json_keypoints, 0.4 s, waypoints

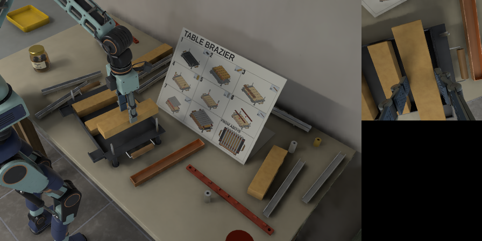R 314 -405 147, 1 1 -100, -18 -98 -1, 53. Base. Camera -165 -1090 963, 51 47 -72, 68 -73 1
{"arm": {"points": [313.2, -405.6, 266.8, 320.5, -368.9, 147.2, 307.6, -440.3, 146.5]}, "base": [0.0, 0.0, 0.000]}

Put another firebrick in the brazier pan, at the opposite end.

{"arm": {"points": [297.8, -418.9, 248.8, 303.5, -388.8, 128.9, 292.6, -448.6, 128.8]}}
